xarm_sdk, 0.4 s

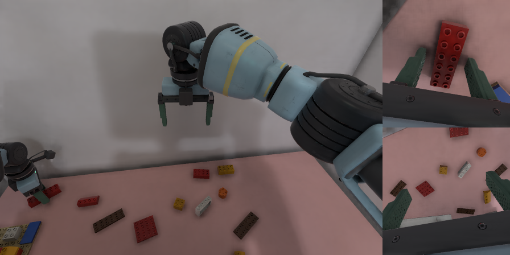R 594 -4 314, 0 0 -100, 0 -100 0, 110. L 563 515 22, 1 0 -100, -77 -64 -1, 58. Base. Camera 175 -3 633, 77 -3 -63, -3 -100 0
right.set_servo_cartesian([593.8, -3.8, 313.7, 180.0, 0.3, 0.0])
right.set_gripper_position(850)
left.set_servo_cartesian([563.1, 515.3, 21.6, -179.7, -0.1, -50.3])
left.set_gripper_position(445)
base.move(0.0, 0.0, 0.0)

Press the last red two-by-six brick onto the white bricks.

right.set_servo_cartesian([593.9, -3.8, 313.4, 180.0, 0.3, 0.0])
left.set_servo_cartesian([563.1, 515.3, 21.2, -179.9, 0.1, -50.3])
left.set_gripper_position(119)
